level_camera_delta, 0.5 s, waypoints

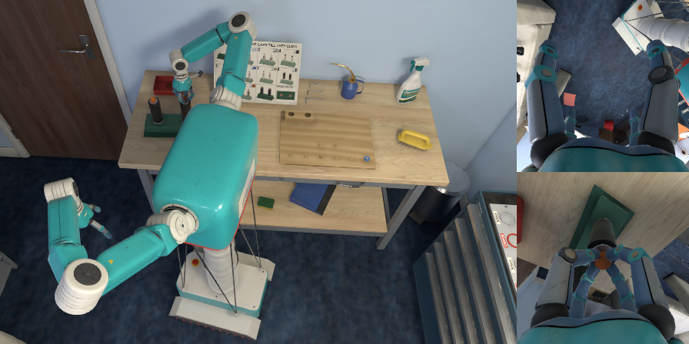R -288 1352 1316, 0 100 0, -26 0 -97, 16, tips 0 -15 122, 15 0 121, 0 15 122, -15 0 121. L -488 1160 570, -1 100 -1, 25 1 97, 126, tips 0 73 123, 73 0 123, 0 -73 123, -73 0 123. Base. Camera 1552, 2 83 56, 100 -3 0

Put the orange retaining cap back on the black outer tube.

R500507500500500500485t500507496i488497494m500490496r512497494 L500500500 B500500500
